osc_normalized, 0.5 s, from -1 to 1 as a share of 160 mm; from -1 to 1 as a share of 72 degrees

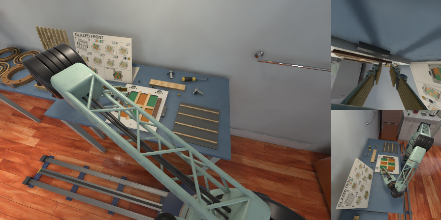R 576 642 911, 47 -82 -32, 87 49 0, 31. Base. Camera 50 227 1581, 55 13 -82, 24 -97 0

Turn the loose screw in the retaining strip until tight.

[0.015, -0.021, 0.076, 0.279, 0.164, -0.001, 0.64, 0.000, 0.000, 0.000]
